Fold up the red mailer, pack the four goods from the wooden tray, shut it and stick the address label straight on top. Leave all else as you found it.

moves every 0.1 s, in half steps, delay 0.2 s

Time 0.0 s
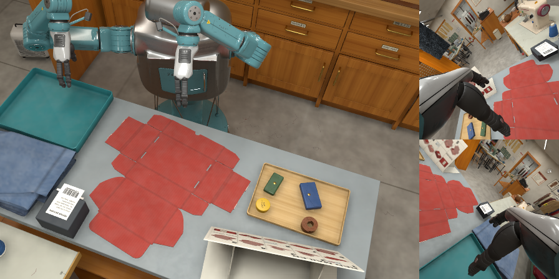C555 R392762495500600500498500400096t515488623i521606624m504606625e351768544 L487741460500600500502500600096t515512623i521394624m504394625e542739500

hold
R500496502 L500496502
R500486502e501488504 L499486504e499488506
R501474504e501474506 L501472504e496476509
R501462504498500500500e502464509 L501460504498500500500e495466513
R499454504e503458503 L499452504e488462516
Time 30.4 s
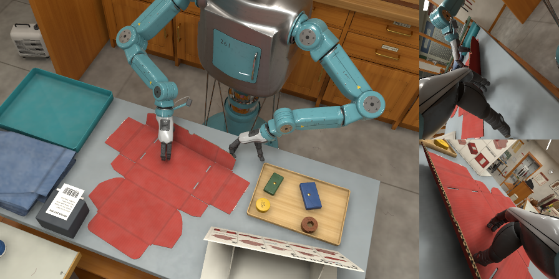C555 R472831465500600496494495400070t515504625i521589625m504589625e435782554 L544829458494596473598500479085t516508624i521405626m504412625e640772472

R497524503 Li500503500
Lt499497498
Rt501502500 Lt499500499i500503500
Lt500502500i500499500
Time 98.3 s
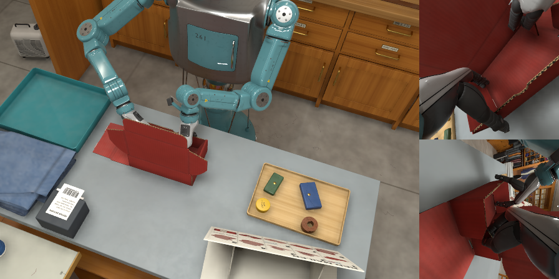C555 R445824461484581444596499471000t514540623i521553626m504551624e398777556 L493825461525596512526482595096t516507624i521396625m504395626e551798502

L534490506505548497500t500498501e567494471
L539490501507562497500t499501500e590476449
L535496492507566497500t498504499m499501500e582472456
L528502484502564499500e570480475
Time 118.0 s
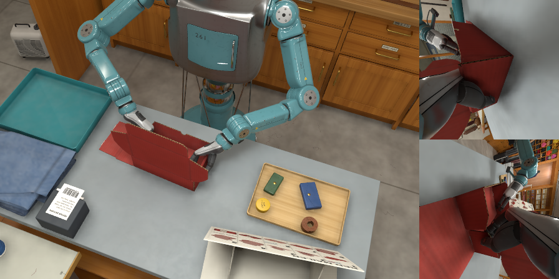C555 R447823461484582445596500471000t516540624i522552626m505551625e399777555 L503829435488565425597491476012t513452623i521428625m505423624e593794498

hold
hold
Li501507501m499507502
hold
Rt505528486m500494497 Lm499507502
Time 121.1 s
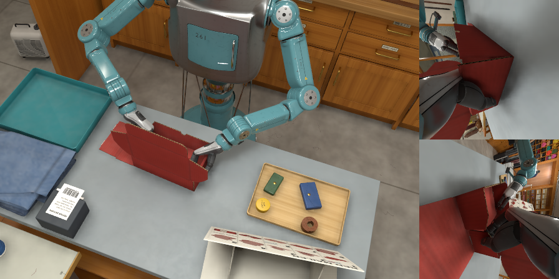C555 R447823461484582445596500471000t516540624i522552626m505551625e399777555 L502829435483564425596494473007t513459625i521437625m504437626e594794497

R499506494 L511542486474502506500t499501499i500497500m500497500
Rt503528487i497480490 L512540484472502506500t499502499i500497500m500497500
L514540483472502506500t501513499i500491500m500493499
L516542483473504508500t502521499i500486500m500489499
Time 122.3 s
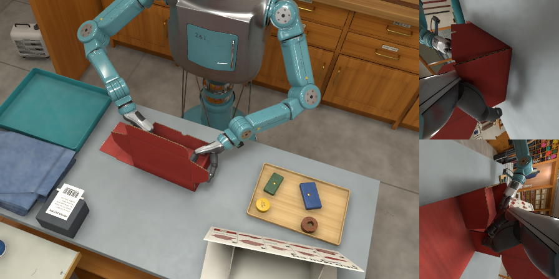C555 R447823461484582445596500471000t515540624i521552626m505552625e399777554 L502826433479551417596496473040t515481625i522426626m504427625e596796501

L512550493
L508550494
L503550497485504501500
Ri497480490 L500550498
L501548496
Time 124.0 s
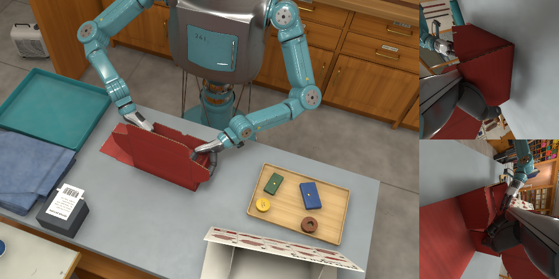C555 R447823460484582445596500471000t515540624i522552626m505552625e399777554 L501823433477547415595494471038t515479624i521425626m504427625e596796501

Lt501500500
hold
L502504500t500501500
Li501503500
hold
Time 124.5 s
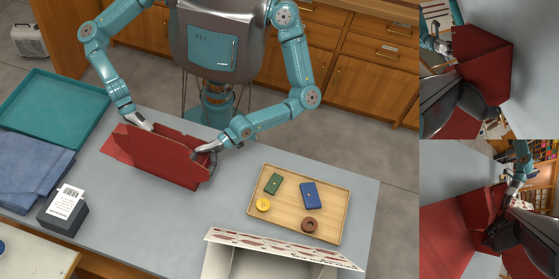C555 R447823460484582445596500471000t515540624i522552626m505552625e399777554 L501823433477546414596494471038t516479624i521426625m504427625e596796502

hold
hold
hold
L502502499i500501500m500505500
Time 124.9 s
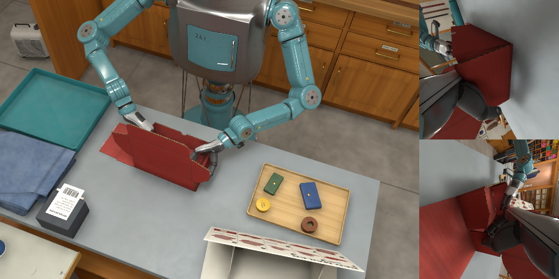C555 R447823460484582445596500471000t515540624i522552626m505552625e399777554 L501824433477546414596494471038t515480624i521427625m504427625e596796502

L505502497
L507502497i499500500m500505500
L507502497m500505500
L504506499505500497500i500501500m500505500
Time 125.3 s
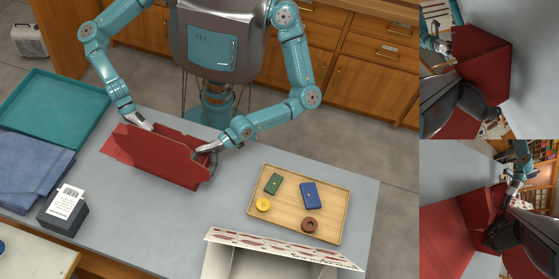C555 R447823460484582445596500471000t515540624i522552626m505552625e399777554 L502824433477546414596494471036t515480624i521426626m504431625e597796502

L504508499512500495500t500495499i500504499m500502499
L506512499516500494500t501484497i500510498m501504498
L506514501518498492500t502475493i500516496m501507496
L504516501520498492500t502475492i500516496m501508497
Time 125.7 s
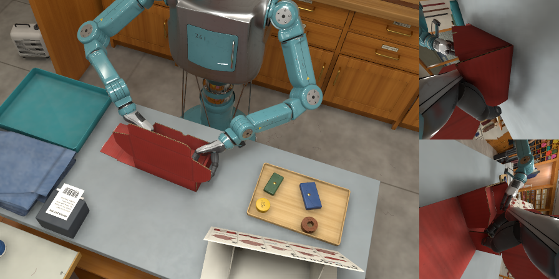C555 R447823460484582445596500471000t515540624i522552626m505553625e399777554 L503825433479553418595493471029t516475624i521430625m504433625e597794499

Rm500491495 L501514502518500492500t501482494i500516496m500510498
L501512504512500495500m500509498
Lt503487496i500511497m500508498
Lt504485495i499511497m500509498
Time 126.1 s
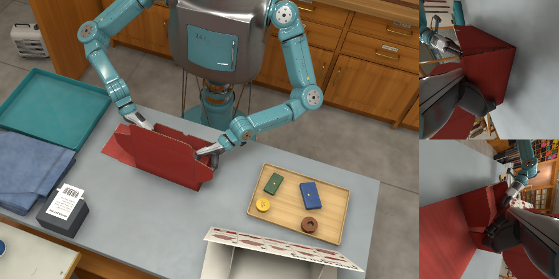C555 R447823460484582445596500472000t514540624i522552625m505553625e399777554 L504827433482562424595492471005t514461620i521441623m504441623e596792496

Lt505483494
Lt505482493i499511496m500509497
Lt506481492i500512495m501510496
R499508498t504521491i498486494m500493497 Lt506480492
R499506498t501508497i499495498m500498499
R498502500t500499500i500501500m500501500
R498500500t500499500i499502500m500502500
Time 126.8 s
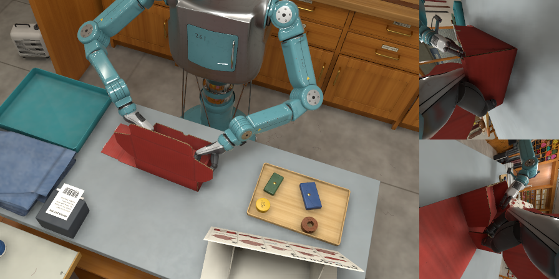C555 R447823460484582445596499472000t515540624i523552626m505553625e400778554 L504827433482562424595492471004t514461622i521442624m504442624e596792496

R500498500502502500500t500499500i500502500m500502500
R507496512511504496500t500499500i500502500m500502500
R514496526520506492500t500495500i500508500m500505500
R518498535527508492500t501489500i499513500m500511500
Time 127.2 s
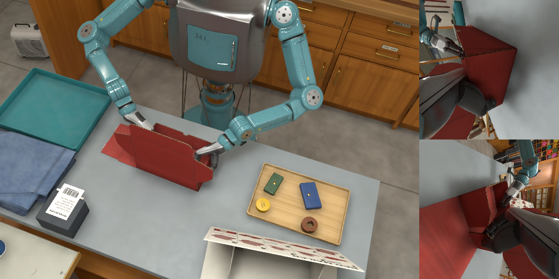C555 R448823461484584448595500470003t514537624i522554626m505556625e399777554 L504827433482563424595492471004t514461622i521442624m504442624e596792496

R520500538531510491500t501485500i499515500m499513500
R522500538531512489500t501489500i499511500m499511500
R520500536529510489500 Lt507480492m500511496
R513500524520506494500
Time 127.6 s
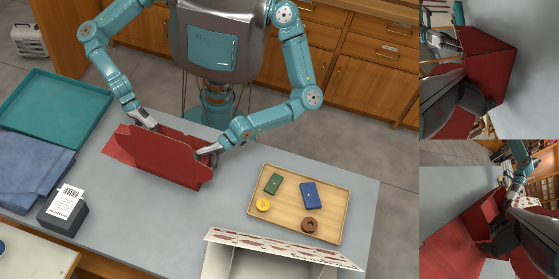C555 R452823470488594468593500463029t515524624i521569626m505568625e399776553 L504827433482563424595492471004t514461622i521442624m504442624e596792496

hold
hold
hold
Rt500503500i500497500m500497500
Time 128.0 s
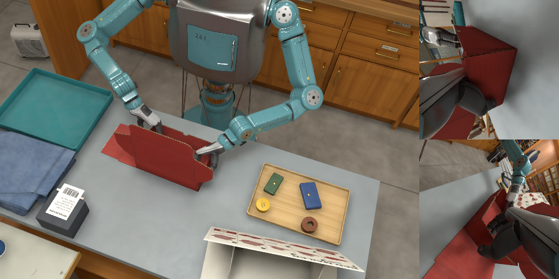C555 R454823473489597476592500461034t515522624i521571626m504571625e400776553 L504827433482562424595492471004t514462622i521443623m503443625e596792496

Rt500505500i500494500m500495500
hold
Rt500504500i500494500m500495500
Rt500503500i500494500m500495500
Rt500503501i500494500m500495500
Rt500503501i500494500m500495500
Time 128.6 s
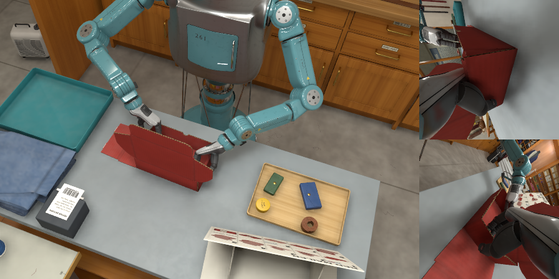C555 R454823473489597476592500461022t515528624i521564626m504565625e400776553 L504827433482562424595492471004t514462622i521443623m503443625e596792496

Rt500504500i500494500m500495500
Rt500506500i500494500m500495500
Rt500506500i500493500m500495500 Lt508479492i499512496m501511495
Rt500505500m500495500
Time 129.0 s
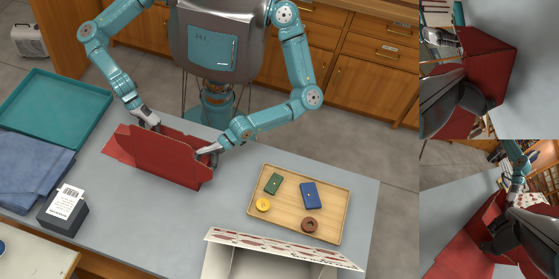C555 R454823473489597476592500461012t515531625i521557626m504559625e400776553 L504827433482562424595492471004t514462622i521443623m503443625e596792496

Rt500506500i500496499m500495500 L500510500
Rt500503500i500496499m500498500
Rt501511496i499490496m500498498
Rt502521491i498483493m500495496
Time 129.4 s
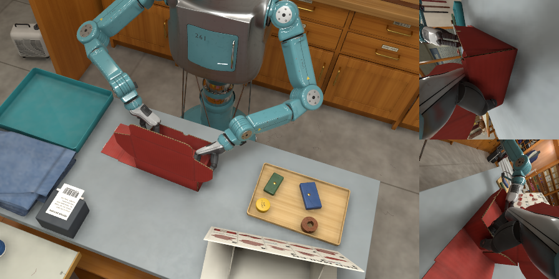C555 R454823473489597476592500461001t515536625i521552626m504553626e400776553 L504827433482563424595492471004t515462623i520443624m503443625e596792496

Rt503528486i497478489m500493495
Rm500494497
Rt503526488i497477489m500494497
hold
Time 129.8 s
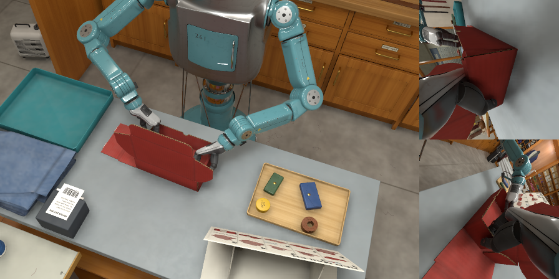C555 R454823473489597476592500461000t516539624i522551626m504551623e400776553 L504827433482563424595492471004t515462623i520443624m503443625e596792496

R500504498
R501508496
R499512494e501498496
R497516493500500500500
R497516495
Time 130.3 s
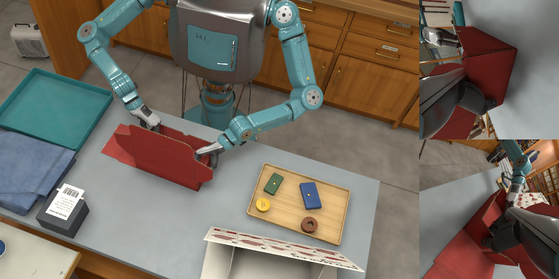C555 R455823473490597476592500461000t515539624i521551626m503551623e400776552 L504827433482563424595492471004t515462623i520443624m503443625e596792496

hold
hold
R498510500
hold
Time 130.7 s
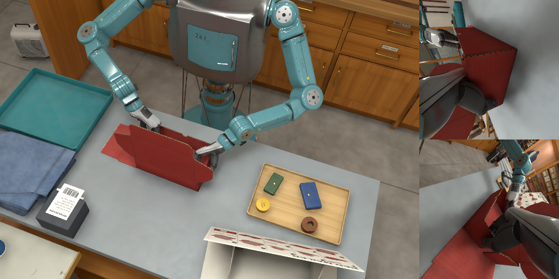C555 R455824472490597476592500461000t515539624i521551626m503551624e400776552 L504827433482563424595492471004t515462623i520443624m503443625e596792496

Lt508479490i500511495m501512494
hold
L500510500502504500500t507484493i500507497m501510495
L502512500503510503500t507488495i500505498m501508496
L502512500503516505500t507490497i500503499
L504512499503516505500t506492498i500502500m501507497
L504516499503514505500t505493499i500501500m501506498
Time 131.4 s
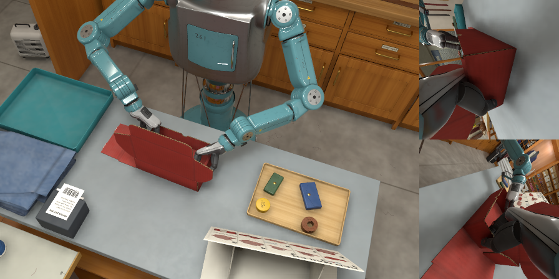C555 R455824472490597476592500461000t515539624i521551626m503551624e400776552 L503827433477563426594493466004t516462622i520443624m503443624e598789494

L504520499t503494498i501500500m501505498
L506526499502504500500i501499500m500503498
L506532499t498494498i501501499m500501500
L506536499
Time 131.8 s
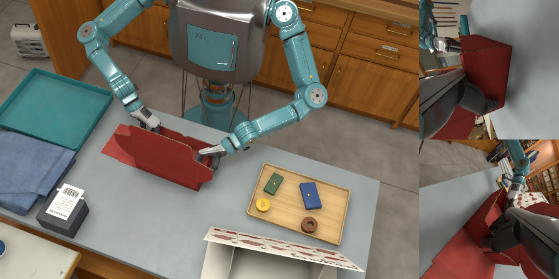C555 R454824472490597476592499460000t515539624i521551626m503551624e400776552 L503827433471563428591496460005t518464624i520443624m504445624e598787493

L508542500t499494498
L507542497
hold
L509538498
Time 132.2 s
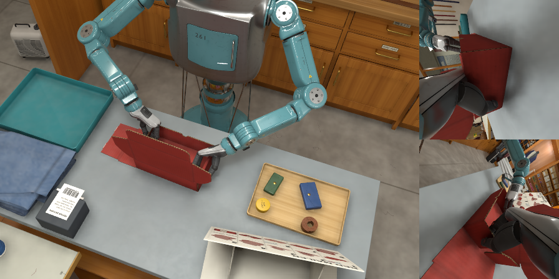C555 R454824472490596476592499460000t515539624i521551626m503551624e400776552 L503828433472565429592497461006t515465623i521443623m504444625e598787493

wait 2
L507542497
L507546497493508504500m500502499
L509548498
hold
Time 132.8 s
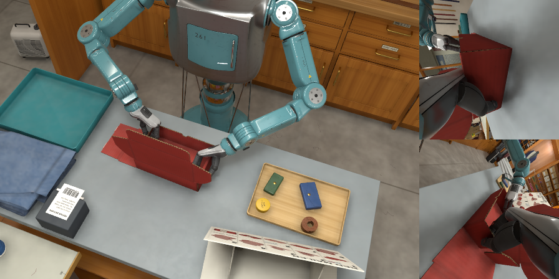C555 R454824472490596476592499460000t515539624i521551626m503551624e400776552 L503829433473566430592497461006t514465623i521443623m504444625e597787493

R499504494 L499504494502500500500
L499506494502500500500
R499504496500500500500 L497504493
Lt501495499
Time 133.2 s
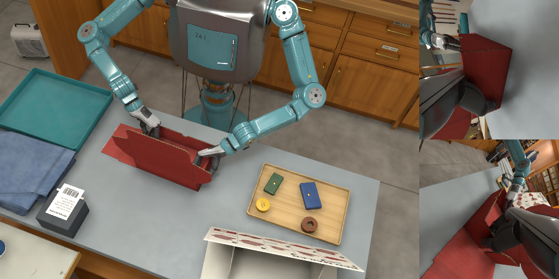C555 R454824472490597476592500460000t515539624i521551626m503551624e400776551 L503829433476570433593496463006t515464623i521443624m504443625e597787492

hold
Lt500495499
hold
R500504500t502526488m501493496 Lt500494498i499502500m500504499
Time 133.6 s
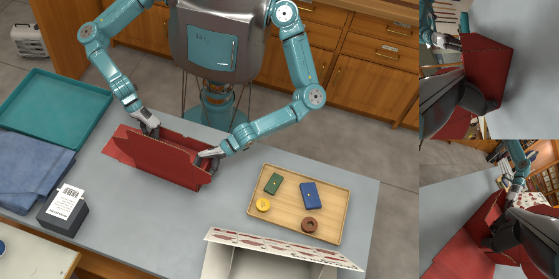C555 R454824472490597476592499460000t515539624i521551626m503551624e400776552 L503829433474568432592496462006t515464623i521443624m504443625e597786492

R512502493500498502500 L515506497495500503500t501486495i499507498m501506498
R530502485500494502500 L536504494495496503500t502477490i499513495m501509496
R542500477500492500500 L552506490497494503500t502476490
R543500475500492500500 L554506488497496503500i499513495m500510495
R542500477500494500500 L554504490496496501500
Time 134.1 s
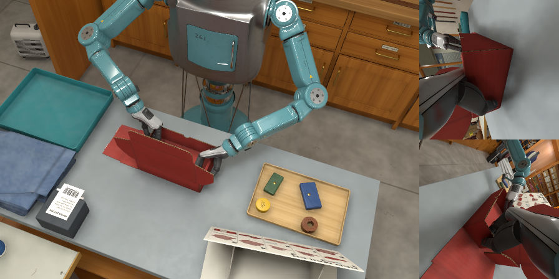C555 R458824470491597476593500463000t515539624i521551626m503551624e403777547 L508829432476568431593497464004t515463623i521444624m505444625e602786493

R542498477500494502500 L552504490496494501500
R531498483 L539506493
R514500493498498500500 L517506496
L504504499
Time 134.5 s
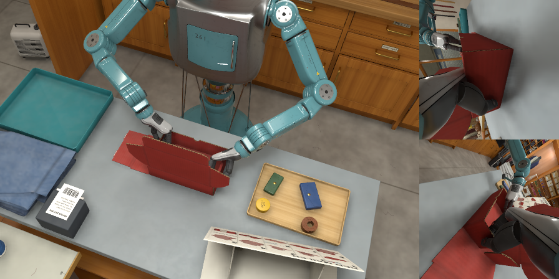C555 R467824464491597476594500467000t515539624i521551626m503551624e409778540 L519829429479568430595497469004t515463623i520444624m504444625e608783495

hold
hold
hold
hold
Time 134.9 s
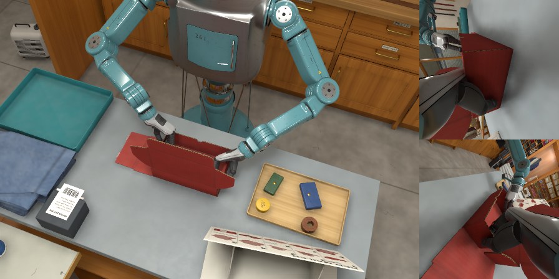C555 R468824464492597475594499467000t515539624i521551626m503551624e409778541 L520829429479568430595497469004t515463623i520444624m504444625e608783496

R500500502 Lt501476489
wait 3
Rt502517494i499485494m501495498 L500502498t500485494i500509496m501507497
Rt500504499i500496499m500499500 L500500498t500496499i500502499m500502499
R500498500t500499500i498501500m500501500 L502494500t500501500i500499500m500499500
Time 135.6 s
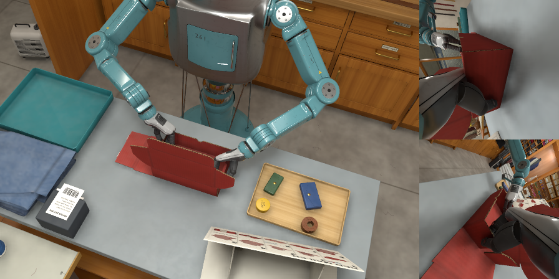C555 R468824464492597475594499467000t515539624i522551626m504551624e409778541 L520829429479568430595497469004t515463623i520444624m504444625e608783495

R500496500t498500499i496502500m499503500 L503488503498500501500t500501500i500499500m500499500
R500490500t498499499i498502500m500503500 L502488509513502497500t500501500i500498500m500498500
R500480500t499498500i499502500m500503500 L503490513530502493500t500502500i500498500m500497500
R498454500t499494500i500509500m500507501 L503496515546500488500t500507500i500492501m500491500
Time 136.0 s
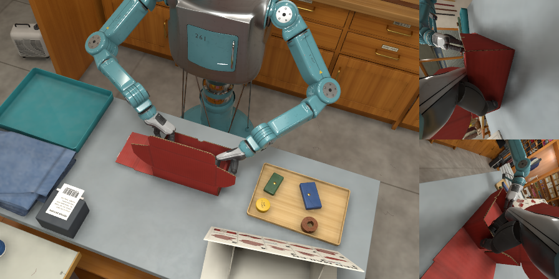C555 R468823464492596475595499467002t515536624i521553626m503553624e409778541 L521827430480571432595497468009t515466624i520442624m504442625e609782495

R495428503502502500500t500488500i500515499m500513501 L502504517555500484500t500514500i500486501m500487500
R483414510506518499500t500485500i500515500m500513501 L502508517559500483500t500517501i501481501m500487500
R473418520509536496500t501482500i500517499m501515500 L503510515559500483500t500519500i501480500m500485500
R462450528514554495500t500482500i500518500m501518501 L502516511542502487500t500518500i501481500m500484500
